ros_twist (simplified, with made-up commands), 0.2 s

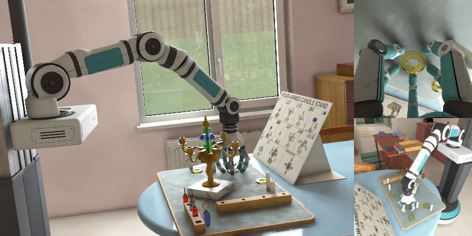R 655 307 30, 0 0 -100, 21 98 0, 57, tips 0 -37 147, 35 -11 147, 21 30 147, -21 30 147, -35 -11 147. Base. Camera 434 -1369 543, 1 99 -17, 100 -3 -9

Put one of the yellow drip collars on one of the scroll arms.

twist: {linear: {x: -0.003, y: 0.000, z: -0.014}, angular: {x: 0.00, y: 0.00, z: 0.00}}
gripper: {position: 0.058}
thumb: {thumb_x: 0.000, thumb_y: 0.000, thumb_z: 0.000}
index: {index_x: 0.000, index_y: 0.000, index_z: 0.000}
middle: {middle_x: 0.000, middle_y: 0.000, middle_z: 0.000}
ring: {ring_x: 0.000, ring_y: 0.000, ring_z: 0.000}
little: {little_x: 0.000, little_y: 0.000, little_z: 0.000}
cmd_vel: {linear: {x: 0.000, y: 0.000}, angular: {z: 0.00}}
